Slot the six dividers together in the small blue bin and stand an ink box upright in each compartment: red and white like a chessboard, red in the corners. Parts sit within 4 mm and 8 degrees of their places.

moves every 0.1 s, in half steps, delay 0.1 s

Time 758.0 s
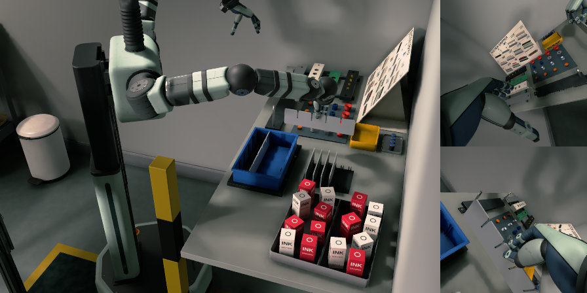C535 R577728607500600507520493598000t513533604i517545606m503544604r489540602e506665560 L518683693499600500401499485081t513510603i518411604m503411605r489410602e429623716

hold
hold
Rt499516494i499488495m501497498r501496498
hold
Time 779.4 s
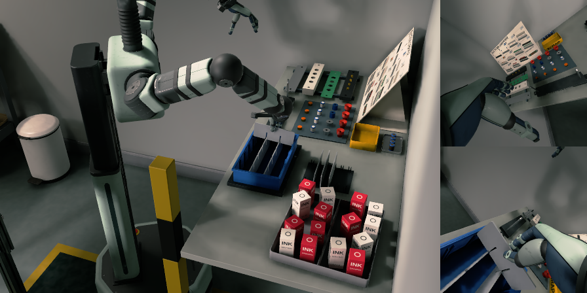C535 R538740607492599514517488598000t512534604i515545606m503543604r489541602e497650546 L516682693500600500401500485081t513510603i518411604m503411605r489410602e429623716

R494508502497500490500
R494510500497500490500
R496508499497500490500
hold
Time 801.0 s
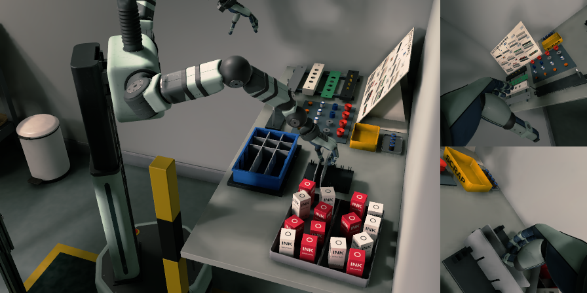C535 R580751572507600499598493481010t513528604i518551606m504550606r489551602e503657558 L516682693500600500401500485081t513510603i518411604m503411605r489410602e428623716

hold
hold
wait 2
Rt500501501i499498500m499497500r500498500
Rt500504501i499494500m499494500r500495500
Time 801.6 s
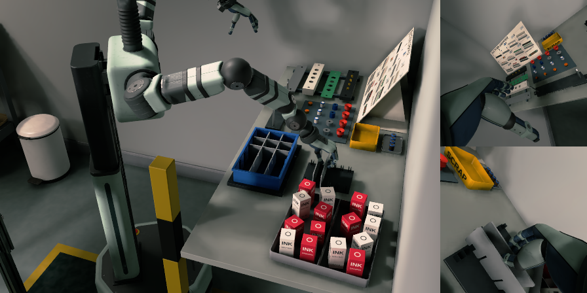C535 R580753572507600499598493481010t513528604i518551606m504550606r489551602e504659558 L516682693500600500401500485081t513510603i518411604m503411605r489410602e428623716

Rt500505500
Rt500506500i500494500m500494500r500495500
Rt500506499i500495499m500496499r500495500
Rm500498499r500493500
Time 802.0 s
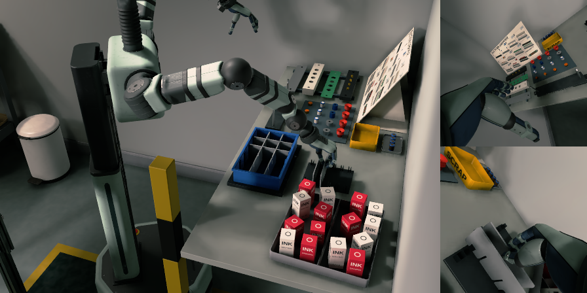C535 R580753572507600499598493481001t513531605i517546606m503545606r489546602e504659558 L516682693500600500401500485081t513510603i518411604m503411605r489410602e428623716

Rt501511496i500493497m501498498r500494500
Rt502517492i499490495m501496497
Rt502517492
Rt501518493i499489496m500495498r501496498
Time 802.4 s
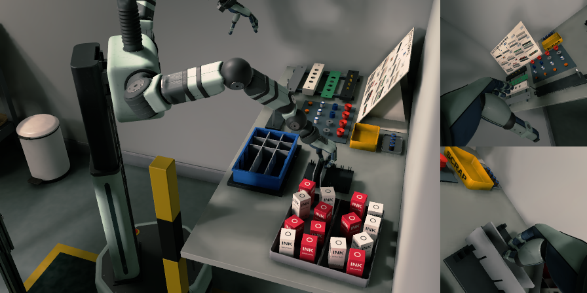C535 R580753572507600499598493481000t513533604i517545605m504543605r489541603e504659558 L516682693500600500401500485081t513510603i518411604m503411605r489410602e428623716

R498496501t501517493
R498484501
R498468501i499489495
R497456499
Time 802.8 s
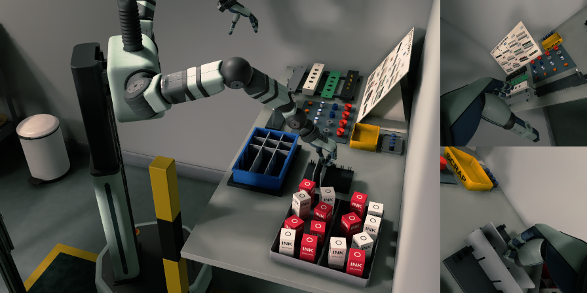C535 R580751572507600499598493481000t513533604i518544606m503542605r489540602e503658558 L516682693499600500401500485081t513510603i518411604m503411605r489410602e428623716

R497444499
R497424499
R494410500500498500500e475454487
R482422504500486500500
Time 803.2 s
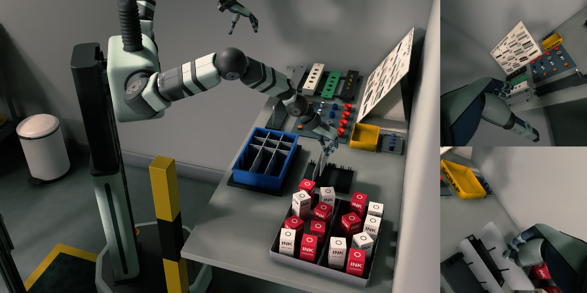C535 R580737572507600499598493481000t514533604i518545606m503542605r489539602e500651557 L516682693500600500401500485081t513510603i518411604m503411605r489410602e428623716

R470444503501476502500
R459470505503468501500
R456488506503462501500
R454498508503462501500
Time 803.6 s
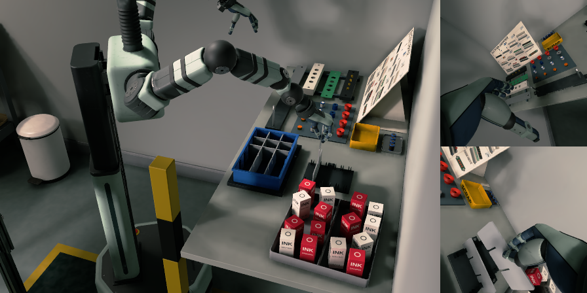C535 R573728573506600501600494500000t514533604i518545606m503542605r489539602e493642549 L516682693500600500401500485081t513510603i518411604m503411605r489410602e428623716

R454500508504462501500
R454500508504462501500
R454498508503462501500
R454500508503460501500
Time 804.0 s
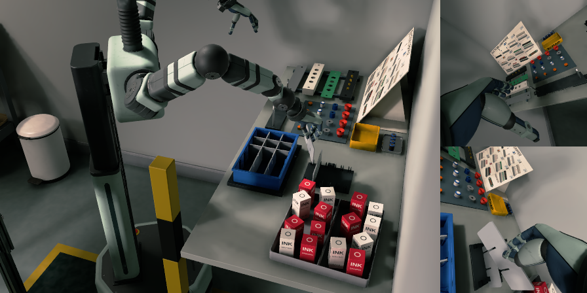C535 R564728575505600505596494528000t514533604i518545606m503542605r489539602e487640540 L516682693500600500401500485081t513510603i518411604m503411605r489410602e429623716

R454500508503460501500t500517493i499488495m500497499
R454500508503462503500
R454498508503462503500
R456498508503462501500
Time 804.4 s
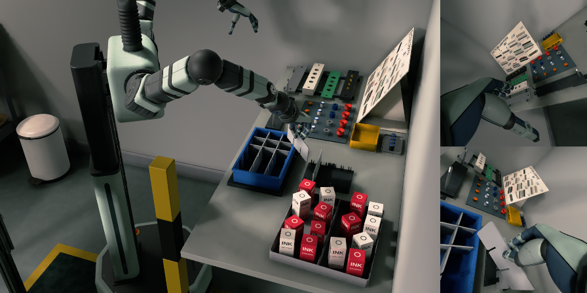C535 R554728578501600508584494554000t514533604i518545606m503542605r489539602e483640532 L516682693500600500401500485081t513510603i518411604m503411605r489410602e429623716

R455500510503462501500
R452500509503462501500
R454498508503462501500
R454500508503462503500
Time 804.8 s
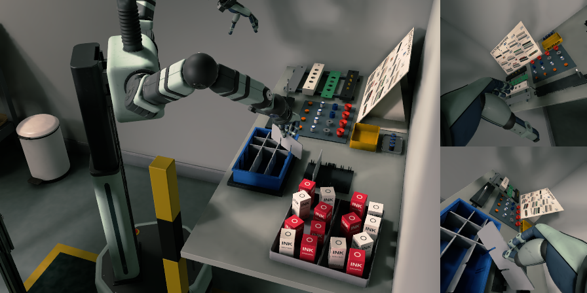C535 R546728579499600510568494573000t514533604i518545606m503542605r489539602e480641528 L516682693500600500401500485081t513510603i518411604m503411605r489410602e429623716

R455500510503462503500
R455500510503462501500
R457500510503462501500
R456502508503462501500
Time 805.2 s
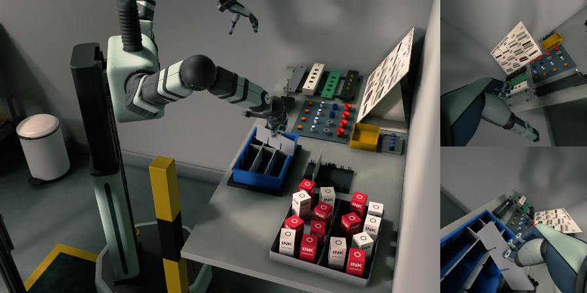C535 R535729582494599511541492591000t514533604i518545606m503542605r489539602e479641527 L516682693500600500401500485081t513510603i518411604m503411605r489410602e429623716

R461508508503466501500
R473524507503478501500
R486536502501490502500
R494526500
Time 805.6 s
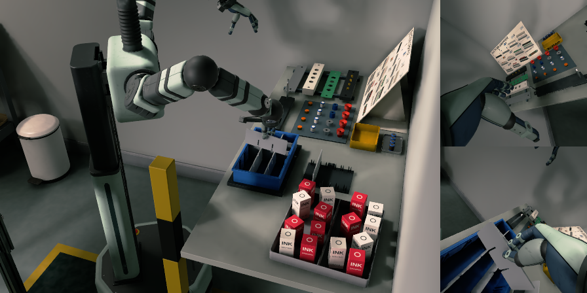C535 R529732583491599511521491597000t514533604i518545606m503542605r489539602e480642527 L516682693500600500401500485081t513510603i518411604m503411605r489410602e429623716

hold
hold
hold
hold
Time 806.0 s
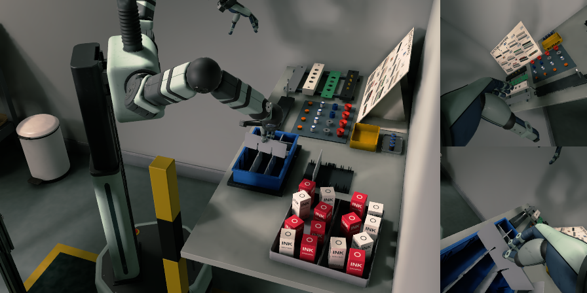C535 R528734583491599511521491597000t514533604i518545606m503542605r489539602e482644528 L516682693500600500401500485081t513510603i518411604m503411605r489410602e429623716

hold
R499500503
hold
hold
hold
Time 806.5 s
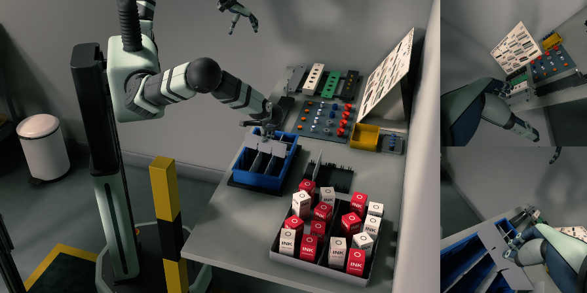C535 R528735584491599511521491597000t514533604i518545606m503542605r489539602e482644528 L516682693500600500401500485081t513510603i518411604m503411605r489410602e429623716

R498500501500496500500
R499504503501492502500
R499508504501490502500t499517493i499487495
R501510504
R500510500
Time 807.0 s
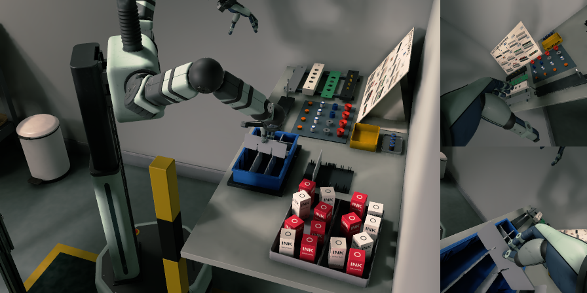C535 R529736584489599511516491598000t514533604i519545606m503542605r489539602e484645529 L516682693500600500401500485081t513510603i518411604m503411605r489410602e429623716

R497508499e505512496
R496510499
R498510501
R500508500499500498500r501495498
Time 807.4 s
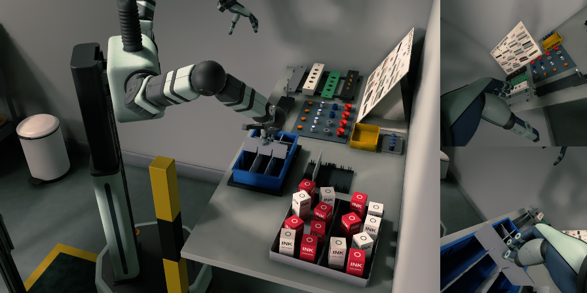C535 R529738584489599511516491598000t513532605i521543606m503542605r489540602e485647529 L516682693500600500401500485081t513510603i518411604m503411605r489410602e429623716

R500508500498500494500
R498508501498500492500
R496506501497500490500i496488494m501498499r502495497
R494506500497500490500
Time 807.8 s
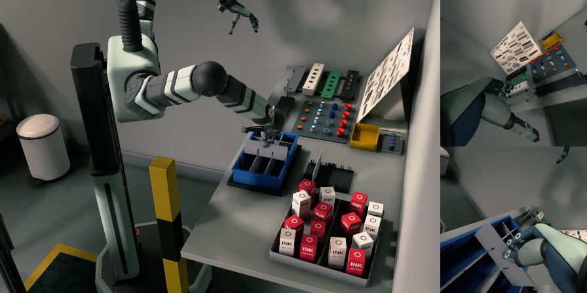C535 R529740584492599510515492598000t514532605i521543606m503542605r489540603e486647529 L516682693499600500401500485081t513510603i518411604m503411605r489410602e429623716

R492508501495500491500
R492510501496500493500
hold
hold
